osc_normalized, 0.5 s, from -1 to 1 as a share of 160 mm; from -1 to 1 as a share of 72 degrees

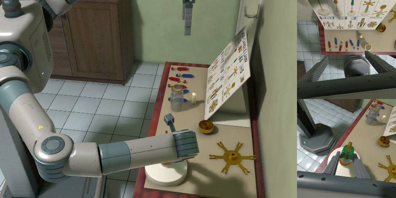R 617 -371 117, -17 62 -76, 97 26 0, 43. L 706 119 342, 0 0 -100, 0 -100 0, 128. Camera 592 -1168 988, -3 78 -63, 100 2 -2

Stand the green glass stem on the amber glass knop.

[-0.002, 0.004, 0.000, 0.000, 0.000, 0.000, 0.07, 0.000, 0.000, 0.000, 0.000, 0.000, 0.000, -1.00]
